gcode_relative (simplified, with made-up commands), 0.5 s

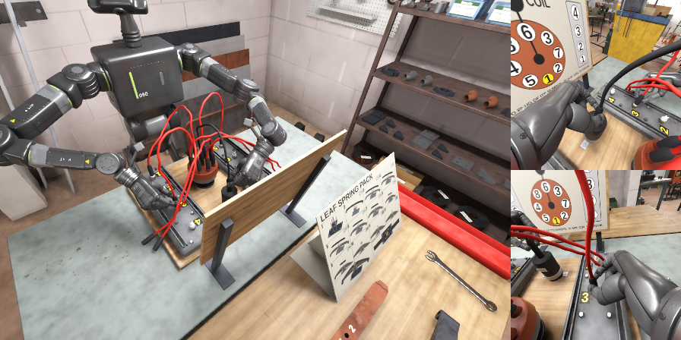R 510 -170 112, 20 66 -73, 96 -27 2, 3, tips 16 35 123, 16 59 124, 7 45 63, -10 43 56, -22 41 51. L 600 2 163, -44 -54 -72, -77 64 -2, 2, tips 17 -36 123, 16 -60 124, 7 -45 62, -11 -43 56, -22 -42 51. Base. Camera 1071 -338 764, -52 51 -68, 66 75 5

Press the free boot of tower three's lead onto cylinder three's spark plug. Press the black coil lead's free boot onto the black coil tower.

T1 G91 G1 X0.0 Y-0.1 Z3.6 A0.0 B0.0 C0.0 S0.0
T2 G91 G1 X1.1 Y-0.6 Z3.0 A0.0 B0.0 C0.0 S0.0
